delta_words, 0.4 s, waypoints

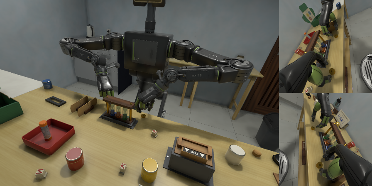R -150 415 666, 0 100 0, 49 0 -87, 36, tips 15 21 125, 24 72 126, 6 72 125, -10 40 66, -22 39 60. L 53 411 582, 0 100 2, 98 -1 21, 34, tips 15 -22 124, 23 -71 126, 6 -71 125, -10 -40 66, -22 -39 60. Base. Camera 466, 3 48 88, 100 -7 0

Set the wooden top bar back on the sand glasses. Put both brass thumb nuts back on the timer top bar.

R down 31 close 1t500500500i500500500m500500500r500500500l500500500 L left 2 down 33 away 2 open 1t500501500i500500500m500500500r500500500l500500500 B500500500
